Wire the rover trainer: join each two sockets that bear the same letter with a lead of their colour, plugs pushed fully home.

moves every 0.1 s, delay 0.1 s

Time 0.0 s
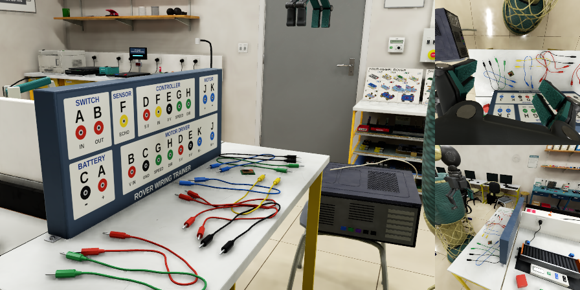C515 R563487527499600500433500426112e676410563

hold
B500500505
B500500519
R499500499 B500500538
R497500498 B500500552
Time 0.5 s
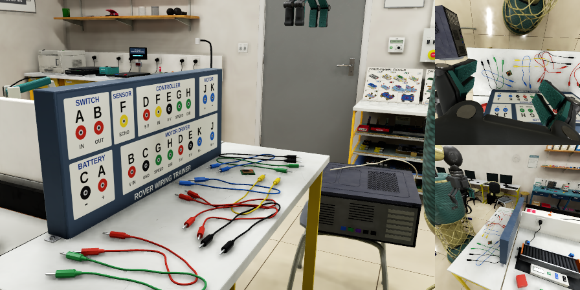C515 R558487522499600500438499422112e668410564

B500500560
B500500561
B500500555
B500500543
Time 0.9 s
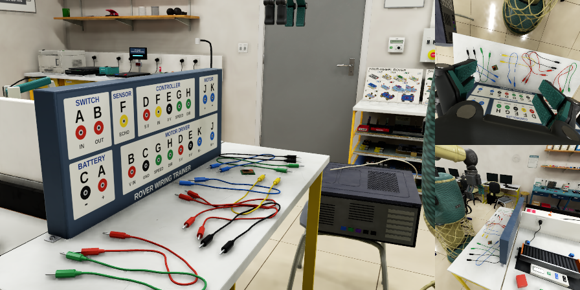C515 R541487503499600500452500412112e642410565

B500500526
hold
R502500501
hold
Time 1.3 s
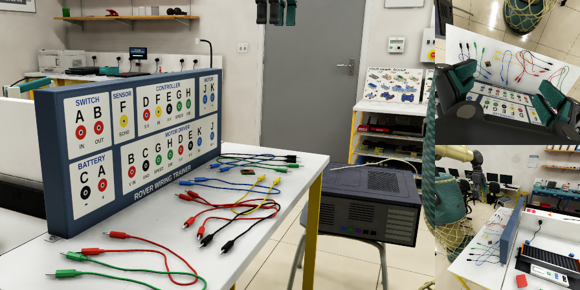C515 R538487498499600500456500410112e636410564

R500500500
hold
hold
hold
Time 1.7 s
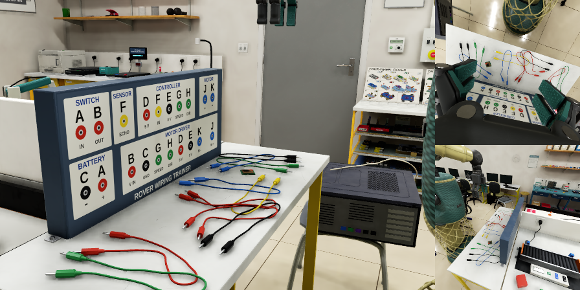C515 R538487498499600500456500410112e636410564

R498505503500500500468
R495512506
R490524513
R485535520e486514512
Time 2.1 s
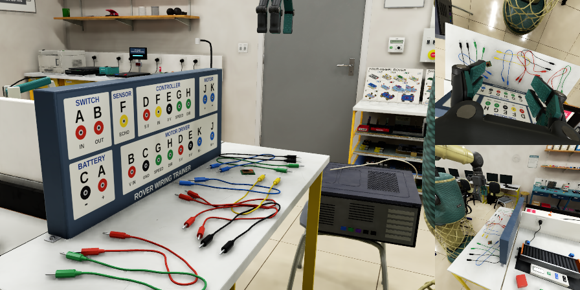C515 R536493502499600500456500410080e634412566

R482542524e482518514
R481545526e481519514
R481545525e481519513
R482544524e482518511
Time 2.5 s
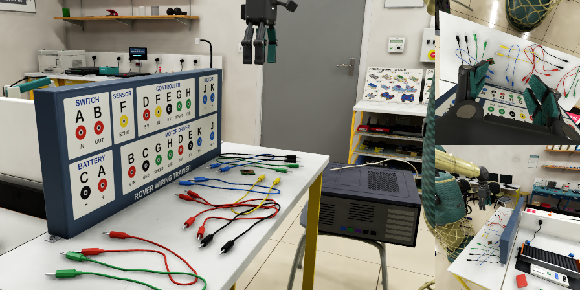C515 R528512513500600500456500410080e626420572

R484539522e484517509
R486533519e486515508
R490523514
R494514508
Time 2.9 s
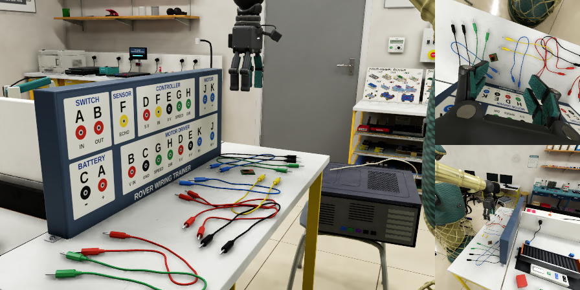C515 R522527521500600500456500410080e620426575

R497506503
hold
hold
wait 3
R500500499
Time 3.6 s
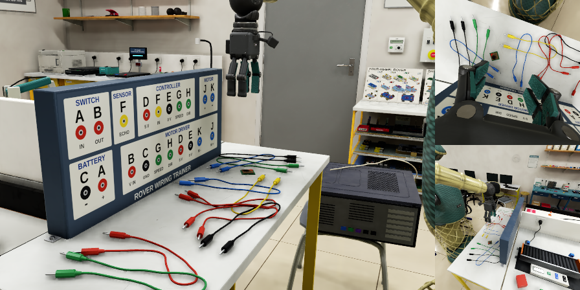C515 R521528522499600500456500410080e619427575

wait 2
R501504502500497500500
R501509505500492500500
R502521513500484500500
R503532521500475500460e500528522
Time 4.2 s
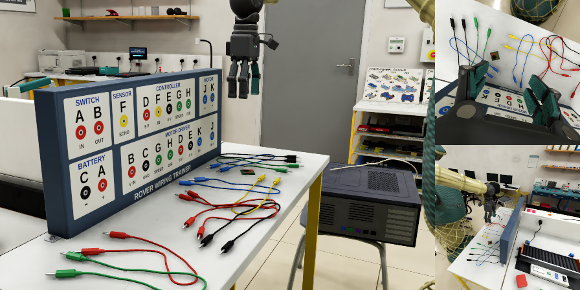C515 R521531523499600500464500407080e619430578

R502540526499468500460e500536527
R501544528499465500460e500538526
R500546529500464500471e499537523
R499544528501464501500e499535520
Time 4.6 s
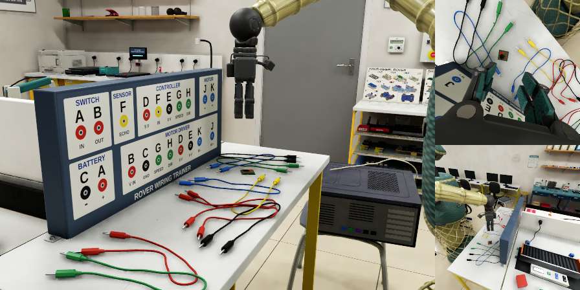C515 R522549535500600499512499401038e618446589

R498541526500466501500e499532517
R496538523500470500500e496529513
R491533520500477500500e492524508
R486528516501485501500e489519504
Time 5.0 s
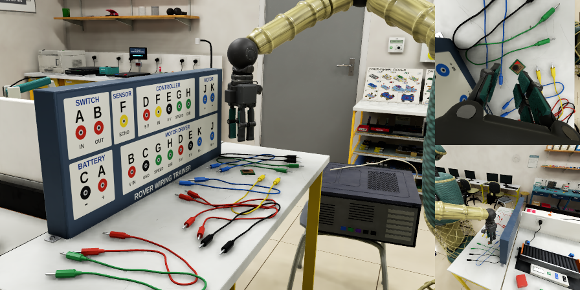C515 R521567546501600499557499418037e616459595

R482523513501492501500
R480518510
R482514508500499500500
R487510506
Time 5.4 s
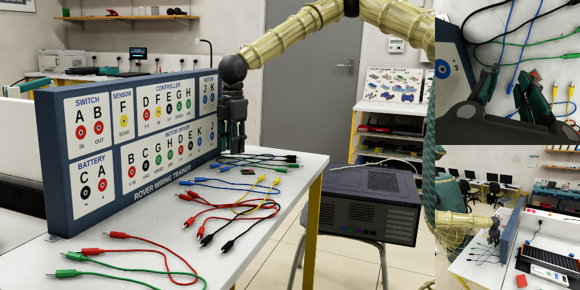C515 R513576552500600499565499424037e609465594

R492506504
R495503502
hold
hold
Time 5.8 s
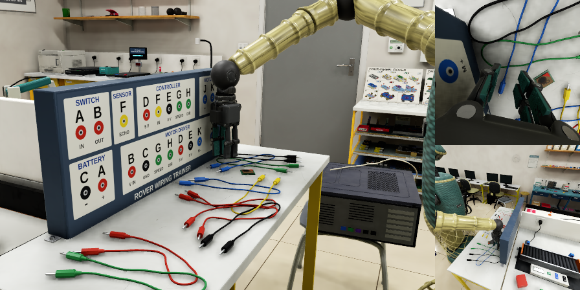C515 R510579554500600499566499425037e607466594

hold
R499502499500500501491
R497506498
R496511497e493508499
